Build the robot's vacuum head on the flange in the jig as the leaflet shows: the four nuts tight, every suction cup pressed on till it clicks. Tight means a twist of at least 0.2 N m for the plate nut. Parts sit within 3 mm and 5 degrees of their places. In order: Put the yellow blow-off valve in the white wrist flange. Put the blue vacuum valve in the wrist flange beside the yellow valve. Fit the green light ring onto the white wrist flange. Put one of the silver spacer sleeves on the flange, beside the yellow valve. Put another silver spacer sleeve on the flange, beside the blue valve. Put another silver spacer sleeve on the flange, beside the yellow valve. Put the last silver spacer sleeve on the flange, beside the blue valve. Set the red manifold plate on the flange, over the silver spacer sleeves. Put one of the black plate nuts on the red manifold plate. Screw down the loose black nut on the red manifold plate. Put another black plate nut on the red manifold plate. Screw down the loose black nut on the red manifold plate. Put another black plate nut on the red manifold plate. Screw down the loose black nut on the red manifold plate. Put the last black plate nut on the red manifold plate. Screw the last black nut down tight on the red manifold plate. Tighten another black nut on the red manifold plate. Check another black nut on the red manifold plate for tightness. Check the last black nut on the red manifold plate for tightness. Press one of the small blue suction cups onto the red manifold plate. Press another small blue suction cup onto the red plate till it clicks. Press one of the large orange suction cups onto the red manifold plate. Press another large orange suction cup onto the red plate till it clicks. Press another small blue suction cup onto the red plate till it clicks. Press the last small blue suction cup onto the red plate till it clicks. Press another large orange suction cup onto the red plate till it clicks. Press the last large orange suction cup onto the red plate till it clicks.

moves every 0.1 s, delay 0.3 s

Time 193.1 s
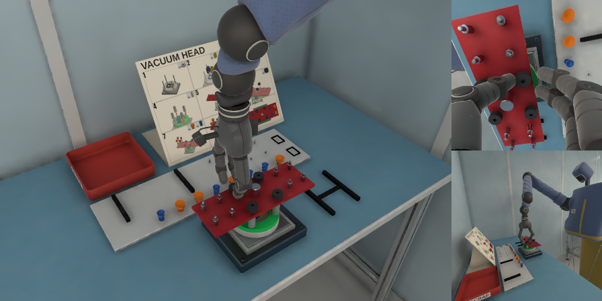C539 R503654413500600500467500595030t500472677i515525678m485524678e589498412

R502499494503497501500t500501500i500497500m500498500
R503500490505494502500t500506498i500496499m500495499
R502499492504494502500t500512496i500491497m500490497
R500499496501496500500t500514495i500490497m500489496
R500500499500498500500t500499502i500499501m500499501
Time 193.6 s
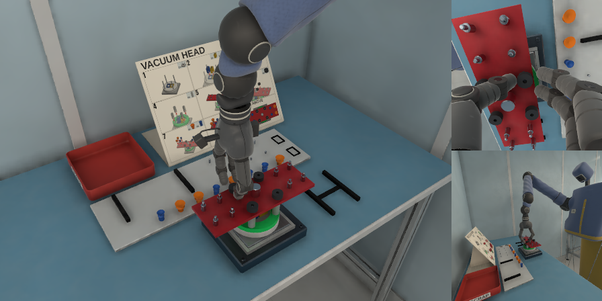C539 R504654412499600503465497594027t500473677i515523678m485523678e589497412

R500500499500499500500t500499501i500500501m500500501
Rt500508497i500493498m500493498
Rt500517493i500487495m500487495
Rt500512495i500490496m500491496
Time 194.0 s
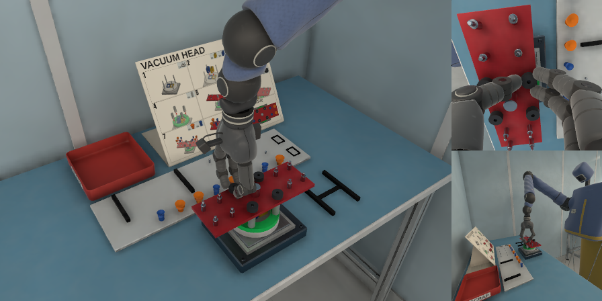C539 R504654411498600505460495591016t500480675i515519677m485517677e589496411

Rt500512495i500489496m500491497
hold
Rt500513495
Ri500488496m500490497
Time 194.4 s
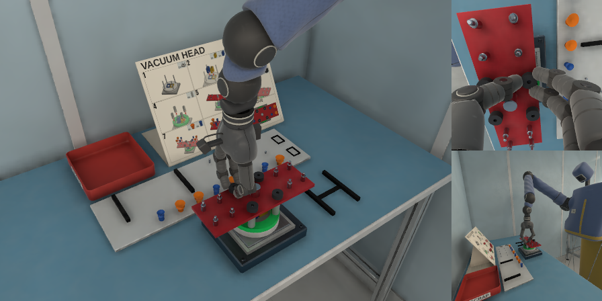C539 R504655411498600505460495591011t500482675i515518677m485515676e589496411

R499499498500502500500
R499499498500514500500t500514494i500487495m500489496
R498499498500527500500t500515494e507520516
R498499498500533500500t500517493i500485495m500487495
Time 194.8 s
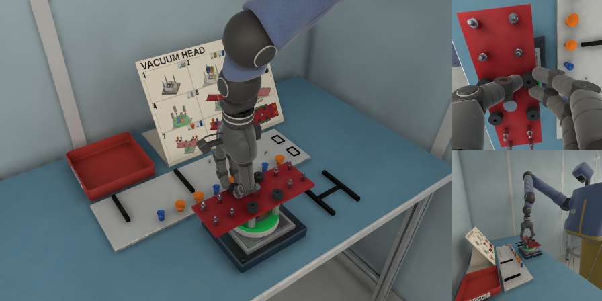C539 R504655411498600505460495592011t500482675i515517677m485514677e589496411

R498499499500534500500t500519492i500483494m500485494e504521514
R498499499501534499500e506528518
R498499499501532499500i500484494
R498499499500520500500t500519491
